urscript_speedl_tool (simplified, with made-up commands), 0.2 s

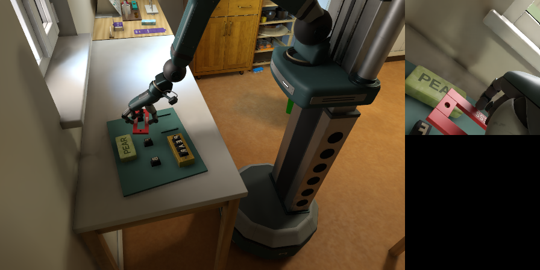R -204 608 718, -8 99 -6, -99 -9 -15, 31, tips 16 16 108, 16 78 108, 6 45 63. Camera 1479, 2 67 74, 100 -3 0

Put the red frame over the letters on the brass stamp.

speedl(in_tool([0.130, -0.160, -0.008, -0.16, 0.03, -0.28]), a=5)
rq_move(214)
set_thumb([0.000, 0.000, 0.000])
set_index([0.000, 0.000, 0.000])
set_middle([0.000, 0.000, 0.000])
